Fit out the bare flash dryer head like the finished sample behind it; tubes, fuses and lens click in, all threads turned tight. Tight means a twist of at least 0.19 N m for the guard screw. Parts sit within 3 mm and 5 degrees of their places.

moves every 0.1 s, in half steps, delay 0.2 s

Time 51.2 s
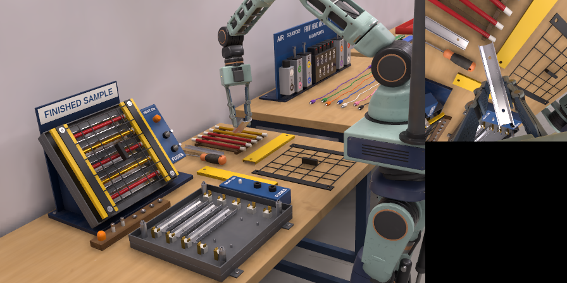C522 R507645653504596471599500514032e550528616

R492490392497528499500
R493492396500528500500e521462438
R492494395502528499500
R491496393504528500500
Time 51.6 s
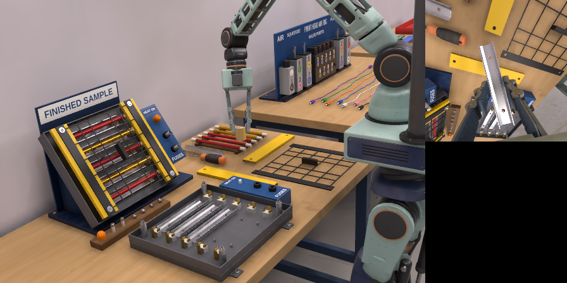C522 R506643630497595470600500492032e555519603

R490500396506526499500
R490502396508524498500
R488506397510524496500
R487508395513524494500
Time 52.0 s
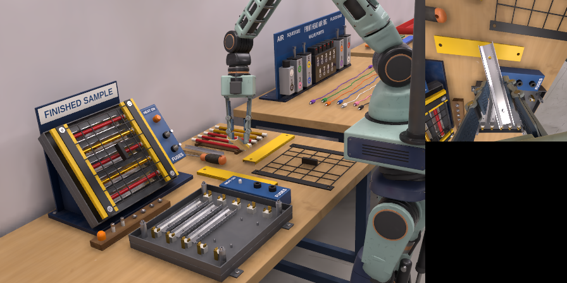C522 R503643607493597476596500472032e560513589

R485512396515522493500
R484514397516520492500
R485518399516518492500
R485522399518518491500e490528403
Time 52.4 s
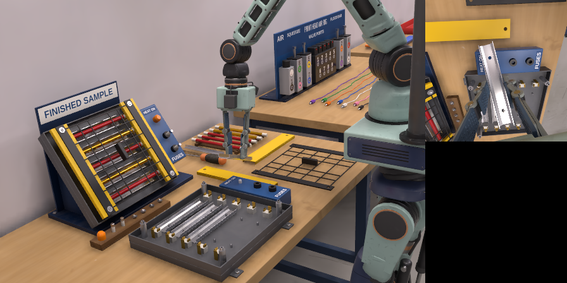C522 R500645584495599488590500457032e562512573

R485526399519516488500
R483528400519514488500
R482532398520512487500
R482536403520510487500
